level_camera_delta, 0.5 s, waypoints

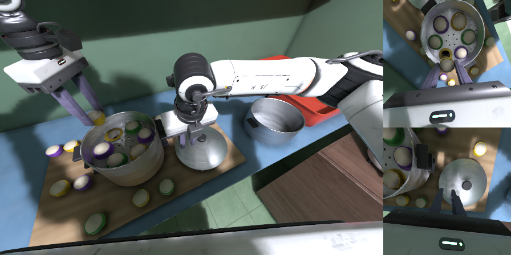R -15 366 239, -7 98 16, 92 0 38, 25. L -290 266 271, 0 100 -1, -7 -1 -100, 47. Base. Head -4 50. Camera 489, 0 77 64, 100 0 0

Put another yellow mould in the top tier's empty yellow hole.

R500500500 L513506504501504499494 B500500500
